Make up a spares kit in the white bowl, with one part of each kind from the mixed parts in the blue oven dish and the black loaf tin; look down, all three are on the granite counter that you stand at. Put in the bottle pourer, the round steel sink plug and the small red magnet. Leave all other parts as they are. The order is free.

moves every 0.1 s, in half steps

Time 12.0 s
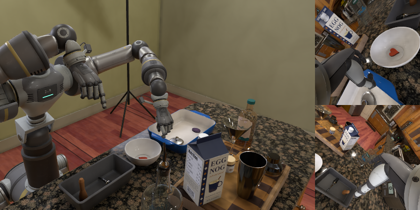C526 R453590432500600500577500436061t513489603i513589604m505537563r491534555l482533551e370577413 L511658493500600500472500596023t513485590i513436591m505464562r492465555l482466548e482593588

L573502567500494500500
L573512565502494500500l501501501
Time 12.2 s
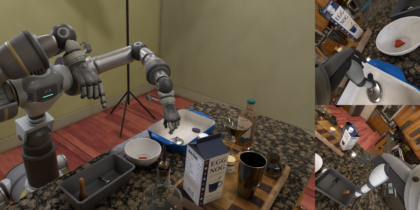C526 R453590432500600500577500436061t513489603i513589604m505536563r491534555l482533551e370577413 L519658501500600499470501595023t513485590i513436591m505464562r492466555l482466549e481596592

L565524559502494500500
L542538540500494500500
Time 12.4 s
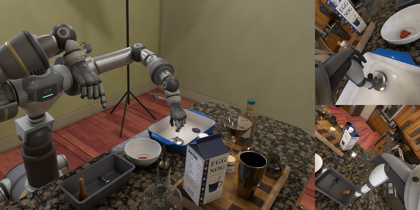C526 R453590432500600500577500436061t513489603i513589604m505536563r491534555l482533551e370577413 L526660507500600500468500595023t513485590i513436591m505464562r492466555l482467550e481599595

L519544518
L505532505
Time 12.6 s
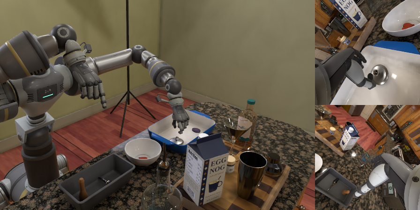C526 R453590432500600500577500436061t513489603i513589604m505536563r491534555l482533551e370577413 L528665510500600500466500594023t513485590i513436591m505464562r492467555l482467550e481601595

hold
hold
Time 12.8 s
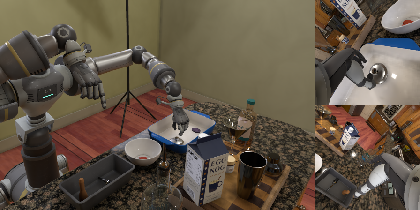C526 R453590432500600500577500436060t513489603i513589604m505536563r491534555l482533551e370577413 L529667510500600500466500594023t513485590i513436591m505464562r492467555l482467550e481601595

hold
hold
L500516502
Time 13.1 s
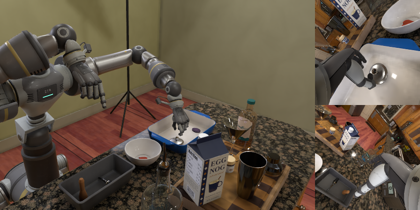C526 R453590432500600500577500436061t513489603i513589604m505536563r491534555l482533551e370577413 L529667510500600500466500594023t513485590i513436591m505464562r492467555l482467550e481601595

L501532504
L501536504
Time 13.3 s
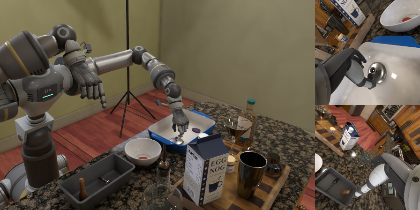C526 R453590432500600500577500436061t513489603i513589604m505536563r491534555l482533551e370577413 L529670510500600500466500594023t513485590i513436591m505464562r492467555l482467550e482602594

L500532500
L500526500
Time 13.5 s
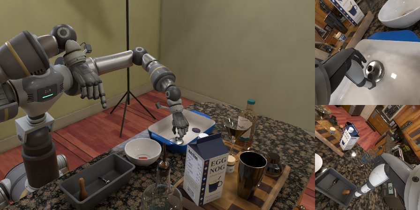C526 R453590432500600500577500436060t513489603i513589604m505536563r491534555l482533551e370577413 L529673510500600500466500594023t513485590i513436591m505464562r492467555l482467550e482603594

L500520500
hold
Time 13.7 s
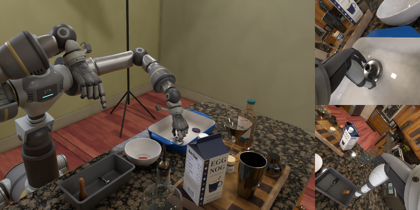C526 R453590432500600500577500436061t513489603i513589604m505536563r491534555l482533551e370577413 L529676510500600500466500594023t513485590i513436591m505464562r492467555l482467550e482603593

hold
L500500500
hold
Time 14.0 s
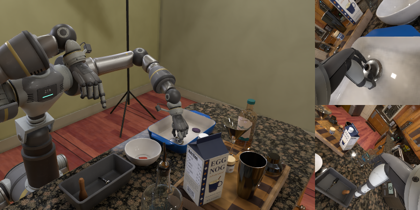C526 R453590432500600500577500436061t513489603i513589604m505536563r491534555l482533551e370577413 L529676510500600500466500594023t513485590i513436591m505464562r492467555l482467550e482603593

Lt500499500i500502500
Lt501496500i501505500
hold
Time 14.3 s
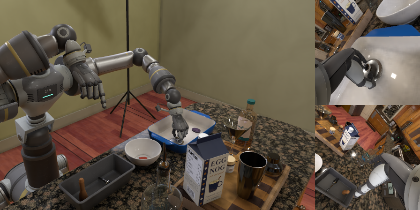C526 R453590432500600500577500436060t513489603i513589604m505536563r491534555l482533551e370577413 L529676510500600500466500594020t514484590i514438591m505464562r492467555l482467550e482603593

Li500505500
Lt500497500i500505500
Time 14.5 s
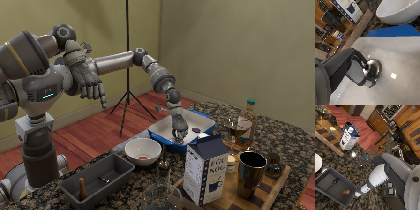C526 R453590432500600500577500436060t513489603i513589604m505536563r491534555l482533551e370577413 L529676510500600500466500594017t514481590i514441591m505464562r492467555l482467550e482603593

Li500505500
Lt500498500i501505500
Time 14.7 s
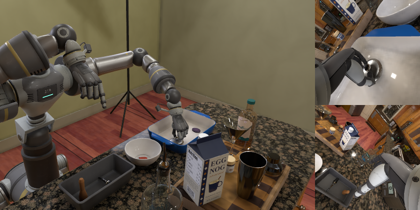C526 R453590432500600500577500436060t513489603i513589604m505536563r491534555l482533551e370577413 L529676510500600500466500594013t514480590i514444591m505464562r492467555l482467550e482603593

Lt500497500i500505500
Lt500497500i500505500
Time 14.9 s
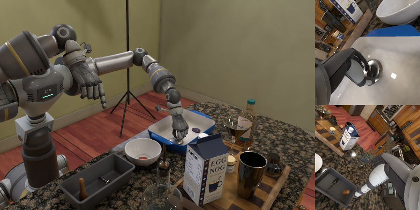C526 R453590432500600500577500436060t513489603i513589604m505536563r491534555l482533551e370577413 L529676510500600500466500594011t514478590i515447592m505464562r492467555l482467550e482603593

Lt500496500i500503500
Lt500499500i500502499
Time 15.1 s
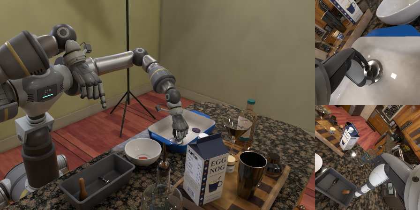C526 R453590432500600500577500436060t513489603i513589604m505536563r491534555l482533551e370577413 L529676510500600500466500594009t514477591i515448592m505464562r492467555l482467550e482603593

Lt501497498i501504497m500500498r500500498l500500498
L500500500t501496498i501505497m500500497
